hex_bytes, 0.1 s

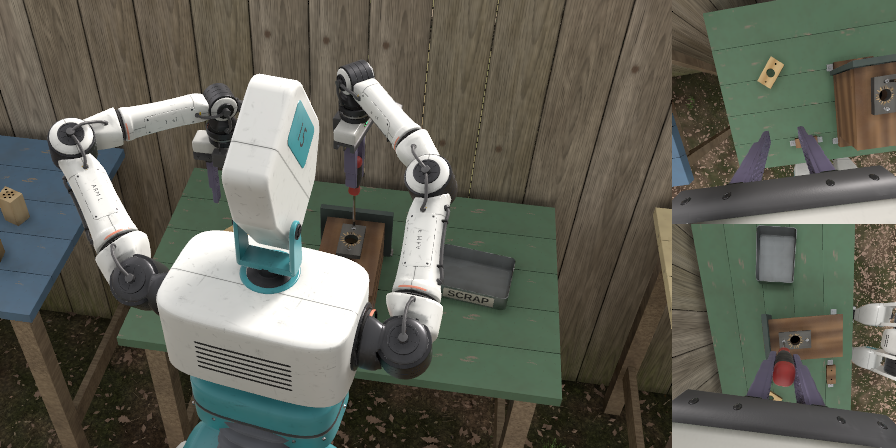R 45 1186 1404, 1 100 0, -38 0 -92, 29. L -232 1232 1386, 0 100 0, 99 0 -17, 50. Base. Camera 1489, 0 69 73, 100 0 0

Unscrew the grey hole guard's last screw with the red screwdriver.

8018008008037F3A98FFF8008008008008008009B0800800800
